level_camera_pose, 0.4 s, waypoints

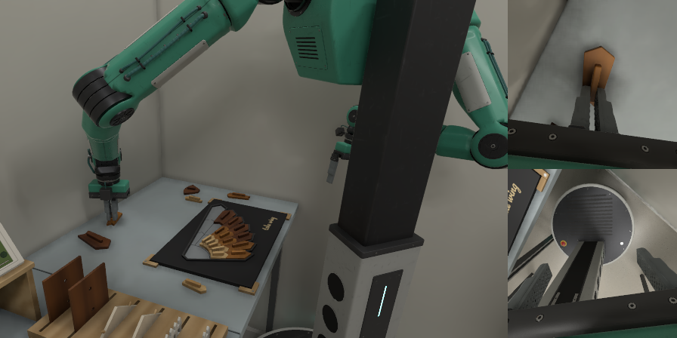R 321 382 996, -13 99 -8, 86 16 48, 110. L -425 538 942, 0 100 -1, 100 0 10, 7. Base. Camera 561, 2 34 94, 100 -7 0
R580595499487599492586516548110 L394634485500600499600500510007 B500500500

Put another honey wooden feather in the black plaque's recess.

L394630486500600499600500510006
